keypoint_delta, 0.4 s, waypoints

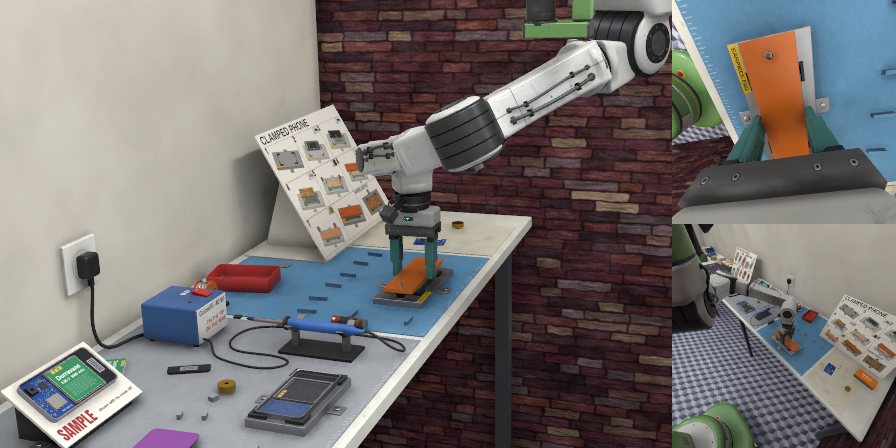R 122 588 1753, 0 100 0, -92 0 39, 55. Base. Camera 1448, -1 27 96, 100 4 0

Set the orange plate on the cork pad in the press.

R500500500511501495489501504
